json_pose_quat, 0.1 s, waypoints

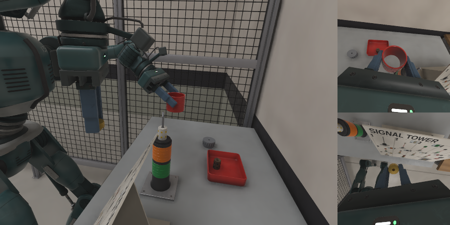R 484 -245 1084, 0 0 -100, 37 -93 -1, 27. L 581 56 1042, 80 -16 -58, -20 -98 0, 56. Base. Camera 657 -506 1217, -16 92 -36, 98 19 5
{"right": {"position": [0.484, -0.245, 1.084], "rotation": [0.003, -0.982, -0.187, 0.002], "gripper": 0.027}, "left": {"position": [0.581, 0.056, 1.042], "rotation": [0.046, 0.884, -0.092, 0.455], "gripper": 0.056}, "base": [0.000, 0.000, 0.000]}

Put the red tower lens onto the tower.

{"right": {"gripper": 0.000}, "left": {"position": [0.574, 0.025, 1.078], "rotation": [0.038, 0.886, -0.080, 0.455], "gripper": 0.045}, "base": [0.000, -0.001, -0.001]}
